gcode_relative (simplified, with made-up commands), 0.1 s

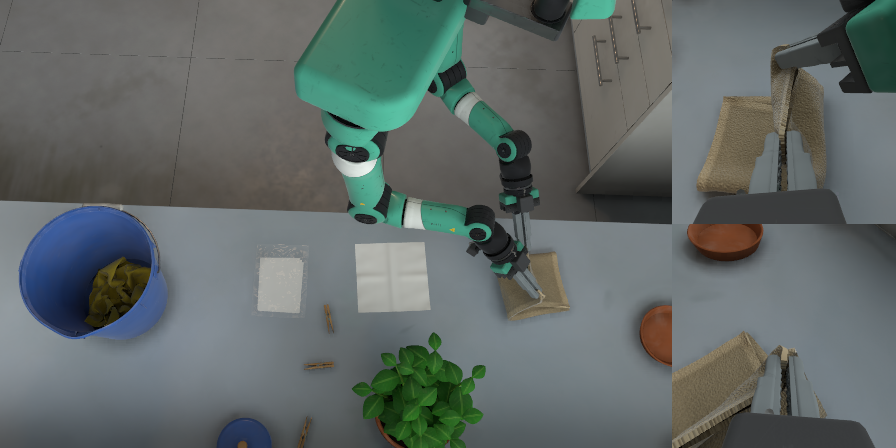R 451 -154 123, 77 -10 -64, -13 -99 0, 4. L 390 -66 128, 52 -58 -62, -74 -67 0, 4. Base. Camera 199 -688 1491, -16 32 -93, 89 46 1

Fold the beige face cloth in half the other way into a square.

T1 G91 G1 X10.3 Y6.2 Z-11.5 A0.4 B2.4 C-0.4 S0.0
T2 G91 G1 X10.4 Y6.5 Z-12.4 A1.7 B1.7 C0.3 S0.0
